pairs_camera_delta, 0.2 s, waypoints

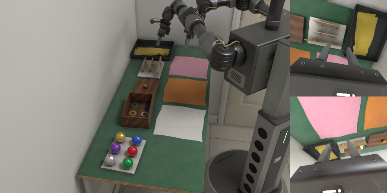R 267 -345 1982, -26 73 64, -21 60 -77, 50. L 90 -361 2016, -26 73 64, 21 -60 77, 50. Base. Camera 1120, -4 -79 -61

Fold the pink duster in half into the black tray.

R: position x=+10 y=+7 z=-1 rotation rx=+0.6 ry=-0.1 rz=+0.2 grip=+10 | L: position x=+15 y=+7 z=-1 rotation rx=+0.4 ry=-0.1 rz=+0.1 grip=+10 | base forward=+0 left=+0 turn_left=+0.0
